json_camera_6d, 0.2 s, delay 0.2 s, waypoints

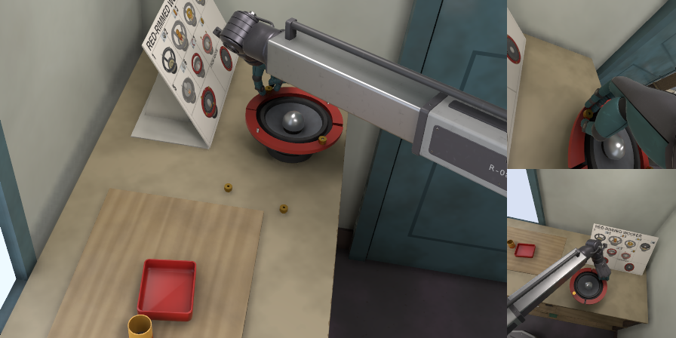R 36 -193 1559, -6 71 70, 75 -43 50, 22, tips 15 29 122, 24 66 123, 6 66 123, -8 31 78, -18 32 70. Base. Camera 1059, 7 -72 -70
{"arm": {"position": [0.036, -0.193, 1.559], "rotation": [-0.658, -0.553, 0.511, 0.751, -0.429, 0.503], "gripper": 0.022, "thumb": [0.015, 0.029, 0.122], "index": [0.024, 0.066, 0.123], "middle": [0.006, 0.066, 0.123], "ring": [-0.008, 0.031, 0.078], "little": [-0.018, 0.032, 0.070]}, "base": [0.000, 0.000, 0.000]}

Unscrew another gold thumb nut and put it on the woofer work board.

{"arm": {"position": [0.036, -0.192, 1.559], "rotation": [-0.660, -0.549, 0.513, 0.750, -0.431, 0.503], "gripper": 0.013, "thumb": [0.015, 0.034, 0.122], "index": [0.024, 0.063, 0.123], "middle": [0.006, 0.061, 0.123], "ring": [-0.009, 0.031, 0.078], "little": [-0.018, 0.033, 0.071]}, "base": [0.000, 0.000, 0.000]}
